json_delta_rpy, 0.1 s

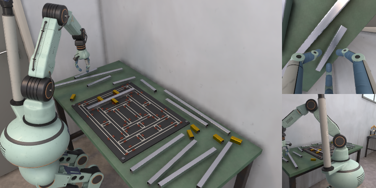R 357 351 42, 0 0 -100, -6 100 0, 44, tips 0 -30 147, 26 15 147, -26 15 147. Base. Camera -239 -1112 844, 49 67 -56, 79 -61 -3

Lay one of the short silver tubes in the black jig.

{"arm": {"position": {"x": 0.4, "y": 1.3, "z": -1.5}, "rotation": {"roll": 0.0, "pitch": -0.2, "yaw": 0.4}}}
